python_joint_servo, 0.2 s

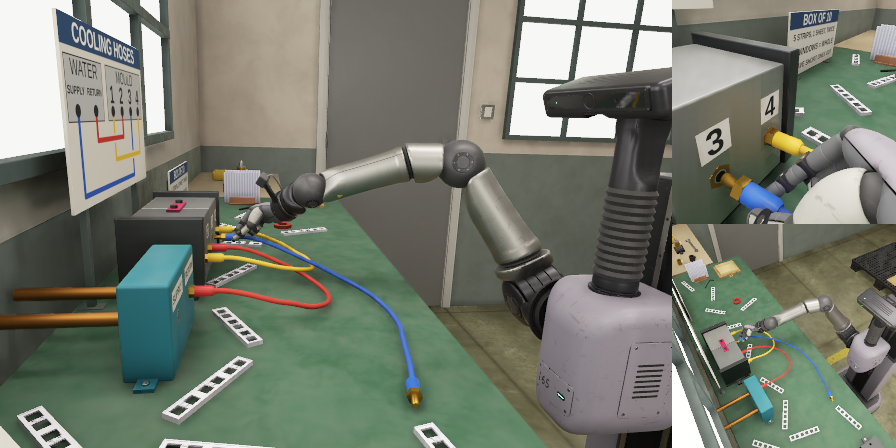R joints 155 16 -12 81 122 24 -64, 636 -390 927, 71 14 -69, 20 -98 2, 5, tips 15 25 104, 13 49 105, 5 38 52, -9 36 47. Torso joints 502. Base. Camera 565 587 1184, -14 -96 -23, -99 14 4
arm.servo_j([2.712, 0.287, -0.202, 1.413, 2.126, 0.410, -1.115])
arm.gripper.move(0.005)
arm.move_thumb(0.015, 0.025, 0.104)
arm.move_index(0.013, 0.049, 0.105)
arm.move_middle(0.005, 0.038, 0.052)
arm.move_ring(-0.009, 0.036, 0.047)
torso.move(0.502)
base.move(0.000, 0.000, 0.000)

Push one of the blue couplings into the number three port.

arm.servo_j([2.682, 0.296, -0.179, 1.369, 2.131, 0.430, -1.128])
arm.gripper.move(0.000)
arm.move_thumb(0.016, 0.039, 0.100)
arm.move_index(0.015, 0.035, 0.100)
